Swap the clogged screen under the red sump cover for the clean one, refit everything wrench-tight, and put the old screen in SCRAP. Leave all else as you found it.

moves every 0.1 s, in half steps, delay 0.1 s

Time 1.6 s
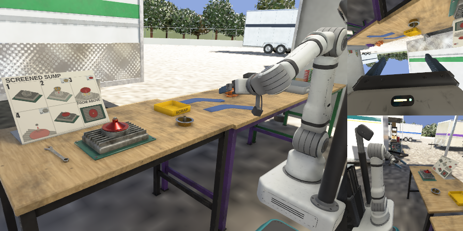C519 R559548471479536591402497479110e639502475

hold
B500500502
B500500506
B500500512
B500500521
B500500530
B500500539
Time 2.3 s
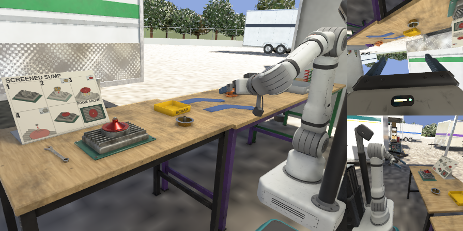C519 R559548470477536590403497477110e639502475

R500500498 B501500548
B501500556
B501499563
B501499570
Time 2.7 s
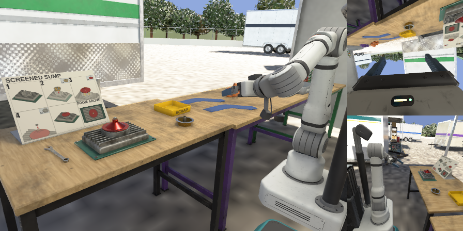C519 R559548461470536588405497469110e639502473

B501499579
R500500498 B500498586
B501499595
B501498602
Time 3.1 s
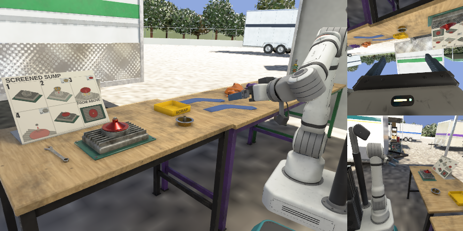C519 R562548448458536583410496456110e638502470

B500497607
B501497612
R498500498500498500500 B502498616
B501495618
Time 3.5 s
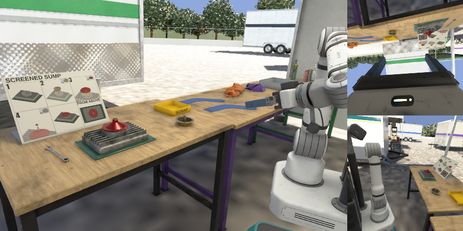C519 R568548428442536573421496439110e638502466

B501496621
R498502498 B503497628
B501493629
B503495631
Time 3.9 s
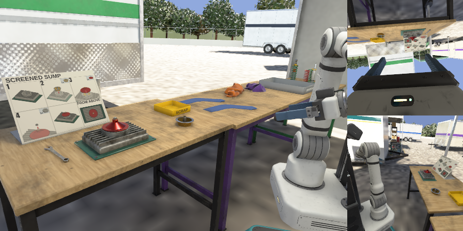C519 R579549407426536557438497422110e640502462

B503494632
B499489624
B504494621
B504491619
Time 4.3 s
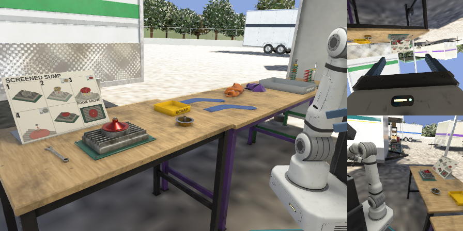C519 R602547390413536534462495408110e644502457

B502486612
B505490615
B504486615
B504484613
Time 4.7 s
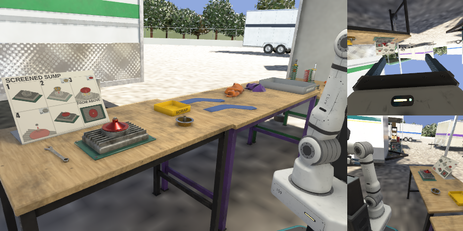C519 R624549374408536512486497401110e648502452

B507487614
B505481608
B505481603
R498502496 B507483601
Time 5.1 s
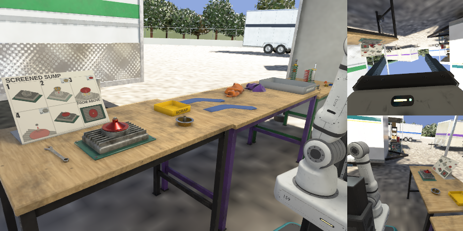C519 R648548371407536490509496400110e653502451

B504477592
B504479587
B504480585
B502476577
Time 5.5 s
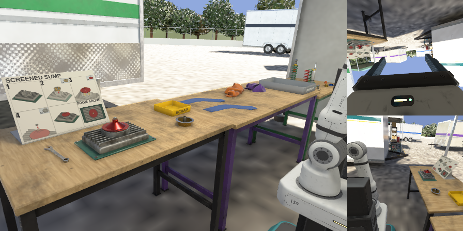C519 R668548369411536471529496404110e657502449

R498494512 B503478571
B502477568
B500476562
B500477558
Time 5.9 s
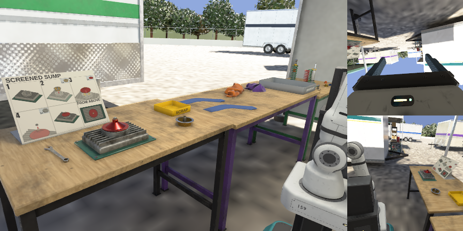C519 R680548371416536460541497409110e660502449

B499476551
R498498504500502500500 B497476540
B497476531
hold
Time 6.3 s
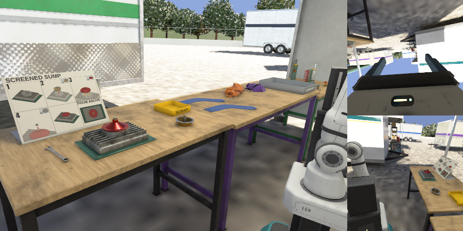C519 R689548373420536453549496413110e661502448

B498476510
R498500498 B503476499
B510476487
B516476480
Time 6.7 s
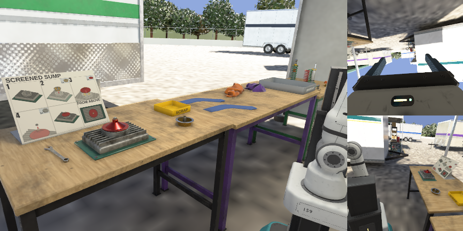C519 R689548372420536453550497413110e661502447

B522477472
B527477461
R496500498 B533477451
B538478441
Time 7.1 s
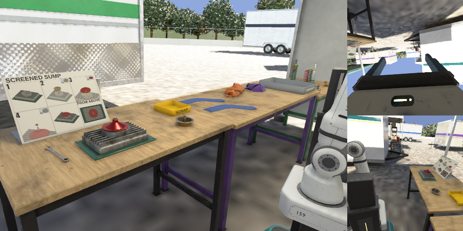C519 R670548359415536462539497408110e648502436

B541478432
B544479425
R502500500 B548478416
B551478410
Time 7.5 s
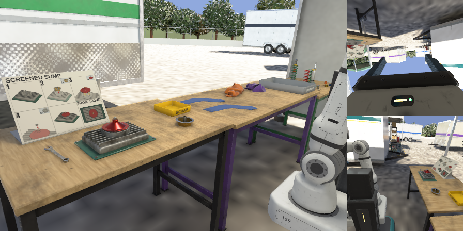C519 R643548345410536476525497403110e635502426

B551480408
B555476407
B557477409
B555482416
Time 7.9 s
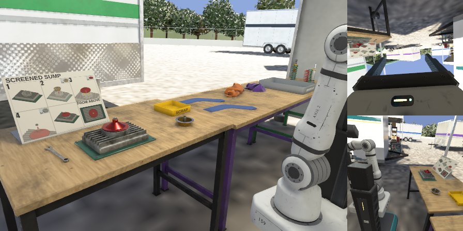C519 R596548335407536500499497400110e611502415

R510502496 B557477422
B555479422
B552480425
B552476432
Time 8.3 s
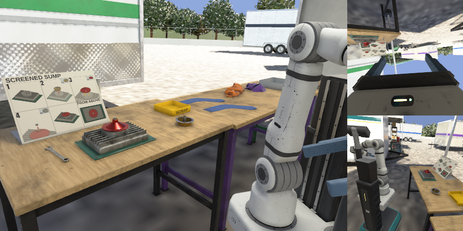C519 R552548334410537523474497403110e586502408

B546480436
B541479441
B538476453
B531478458
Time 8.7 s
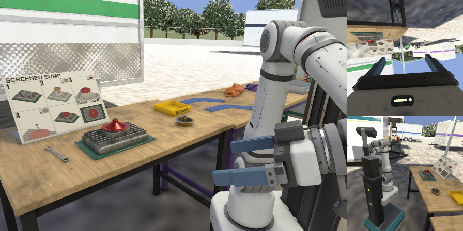C519 R518548341416536540456497410110e564502407

B525477467
R502500502 B519477478
R502500500 B512477486
hold
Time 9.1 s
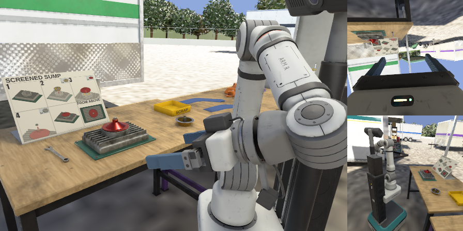C519 R497548349421537549446497416110e551502408

hold
hold
hold
hold
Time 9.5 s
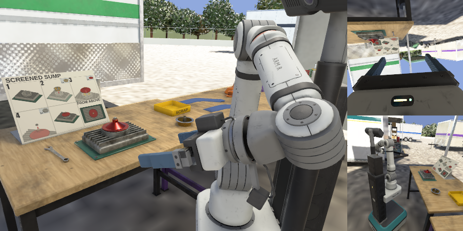C519 R496548349421536550445497416110e550502408

hold
R486508502502504492460 B500500500
R468516505506510484460
R444526507508516474460
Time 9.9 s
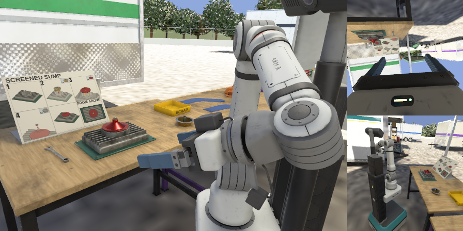C519 R495549349422538551445498417110e550502408

R430536511509518464460
R416544517505520458460
R408546523503520456460
R406546529499518458460
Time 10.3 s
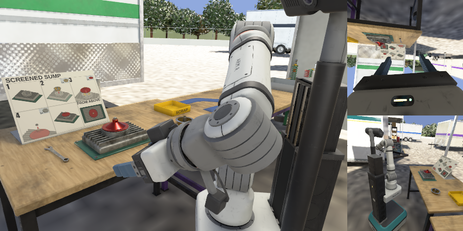C519 R481556351441551562436518425074e544503399

R409544533495516460466
R411542539491514462500
R411542543487512464500
R411540547485512468500
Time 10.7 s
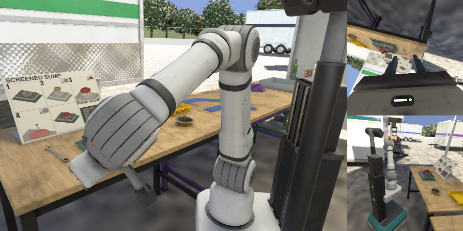C519 R461565358467566567436536432038e533506392

R413540551484510472500
R417538555484508476500
R419536559482508478500
R421534563480508480500
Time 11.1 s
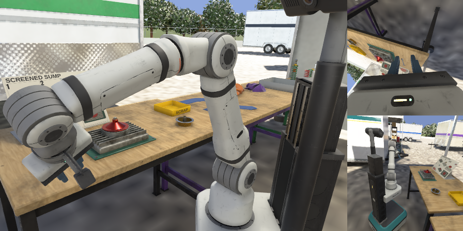C519 R443574368488579561439542433031e519510391

R423534567480506482500
R427532573480506486500
R431532575478506488500
R433532579478506492500
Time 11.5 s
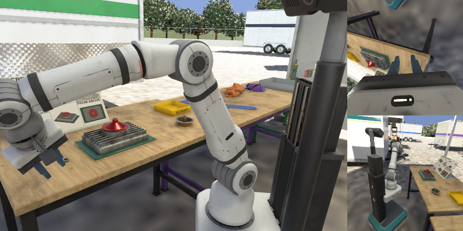C519 R426581381502587549441541430031e506515395

R435528581480504494500
R439528585480504496500
R443528589480504496500
R447526591480504498500
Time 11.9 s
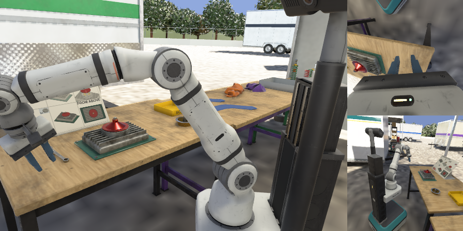C519 R412587398509593534440533427031e495519403

R449524593480504500500
R454522597482504504500
R458522599484502506500
R464522599484502506500
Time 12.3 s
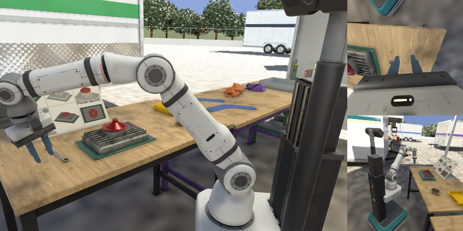C519 R400593420510598519438521424031e485526416

R466522603484504506500
R470520604486504508500
R476518604486502508500
R482516596488502508500
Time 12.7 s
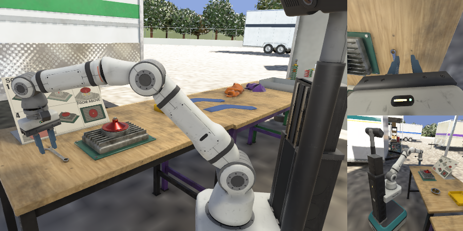C519 R392598442506600507436509424031e480531428

R485514586490502508500
R491510564494502508500
R495506544496502506500
R496502522
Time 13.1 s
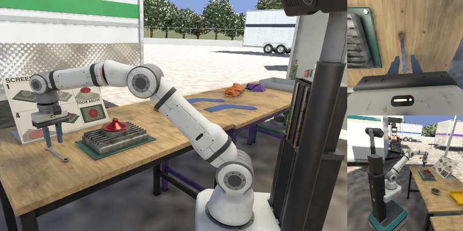C519 R390600457501600501435501424031e479534435

hold
hold
hold
hold
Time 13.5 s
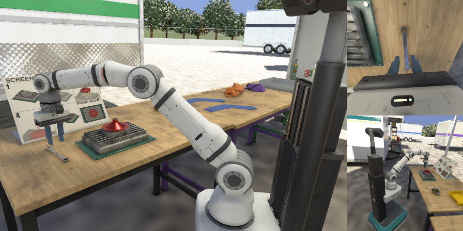C519 R389600459500600500434500425031e478534437

R498512500
R496524500
R496538500
R496542500
R498540500
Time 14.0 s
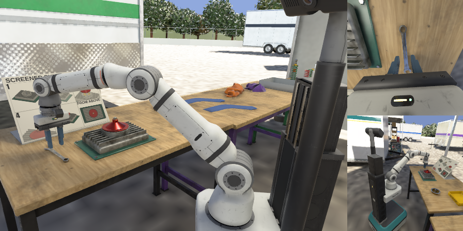C519 R388605459500600500434500425031e477536437

R500536500
R502526500
R500518500
R500508500
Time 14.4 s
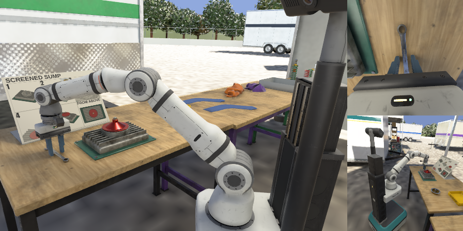C519 R388613459500600500434500425031e476537437

R500502500
R500502500
R500502500500500500470
hold
hold
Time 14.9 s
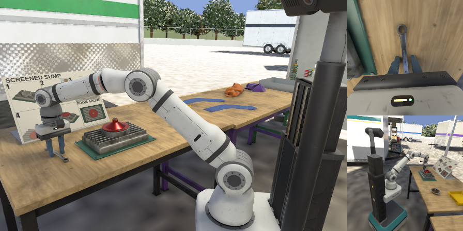C519 R388614459500600500434500425030e476537437

hold
hold
hold
hold
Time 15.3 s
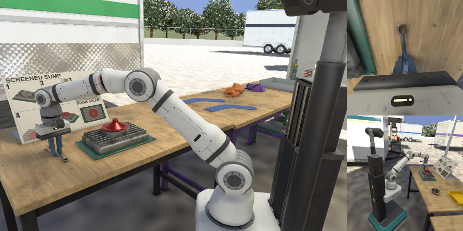C519 R388614459500600500434500425013e476537437

hold
R500486500
R502466502500502500500
R506440502500516500500
R514424504500532500500
R526422508500550500500
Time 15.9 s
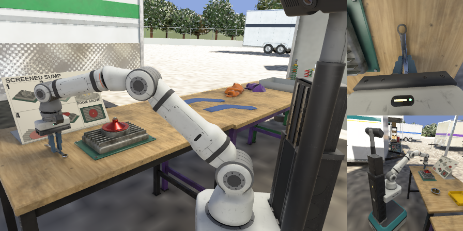C519 R389607460500600500431500428013e477536437

R540426513500564500500
R552434515500570500500
R558440517500570500500
R564450519500570498500
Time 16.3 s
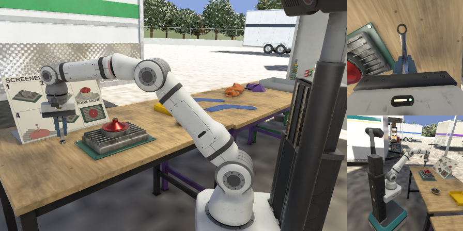C519 R396592462500600500407500463013e485528437

R568458523500570498500
R574466523500570500500
R578472523500570500500
R578484523500566500500
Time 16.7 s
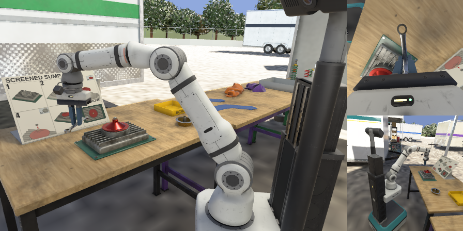C519 R410583467500600500401500513013e498518437

R572498523500556498500
R558506517500536498500
R540512511500518498500
R520510506
